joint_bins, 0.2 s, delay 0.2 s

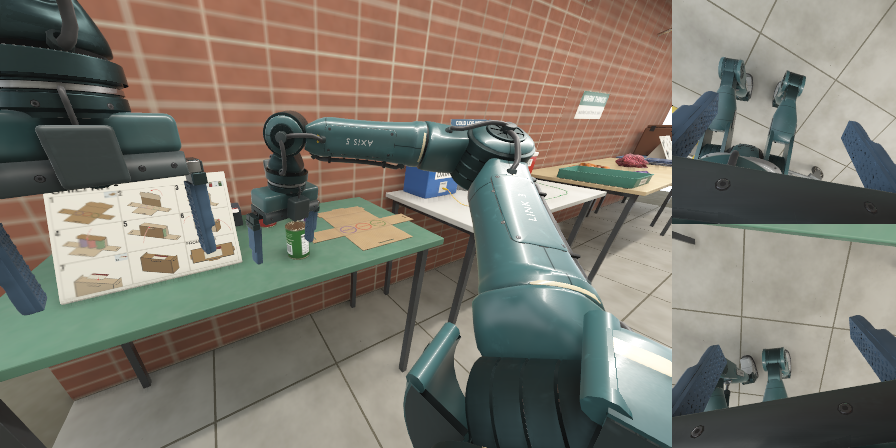R joints 138 54 -120 103 -67 87 -139, 451 -275 990, 15 2 -99, 3 -100 -2, 110. L joints 137 3 -95 77 -44 98 -104, 348 -59 1096, 0 0 -100, 0 -100 0, 110. Torso joints 247. Base. Head -44 24. Camera 95 -65 1210, 65 -64 -40, -70 -71 0

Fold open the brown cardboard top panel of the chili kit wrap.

131 127 125 129 127 128 129 255 128 128 128 128 128 128 128 255 128 128 128 128 128 128
